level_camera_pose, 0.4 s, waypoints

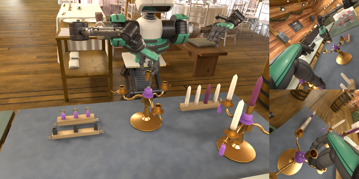R 81 423 933, -2 100 1, 97 1 24, 23, tips 15 26 124, 24 65 126, 6 65 126, -10 43 56, -22 42 51. L 432 324 1128, -37 87 -34, 63 50 59, 96, tips 15 12 123, 21 -106 124, 4 -106 125, -13 -107 122, -28 -104 102. Base. Camera 716, 2 49 87, 100 -4 0
R520606483498600501597501524023t500500500i500500500m500500500r500500500l500500500 L608581532463587466563550559096t500500500i500500500m500500500r500500500l500500500 B500500500

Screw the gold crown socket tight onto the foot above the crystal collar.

R523611483500600500596500527009t502521494i499491498m500489496l501499500 L608581532463587466563550560096
